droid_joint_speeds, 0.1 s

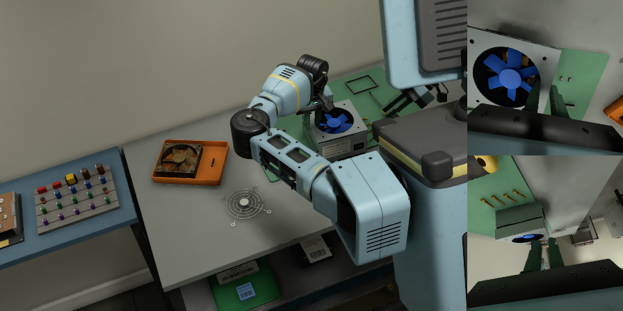R joints 91 44 -76 106 106 -48 -39, 481 -41 155, 2 80 -60, -100 3 0, 15. L joints 110 30 -92 85 -93 87 -127, 558 163 108, 1 1 -100, 3 100 1, 20. Torso joints 441. Base. Camera -572 575 1235, 69 -10 -71, -26 -96 -13

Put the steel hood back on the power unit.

[0.00, 0.00, 0.00, 0.00, 0.00, 0.00, 0.00, 0.86, 0.00, 0.00, -0.01, 0.01, -0.02, -0.01, 0.00, 0.73, 0.000, 0.000, 0.000, 0.00]
